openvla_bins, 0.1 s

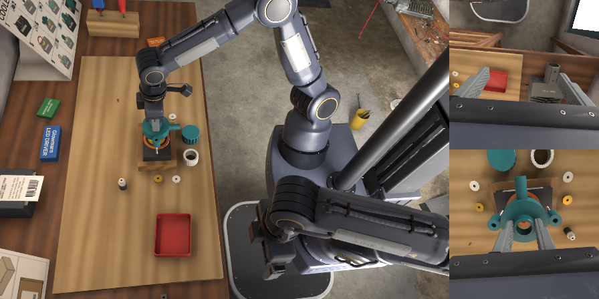R -200 -81 1025, -12 52 84, 13 85 -51, 33. L 81 200 734, -12 52 84, 12 85 -51, 110. Base. Camera 1013, 12 -52 -84

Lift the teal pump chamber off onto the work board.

128 128 128 128 128 128 0 128 128 128 128 128 128 255 128 128 128
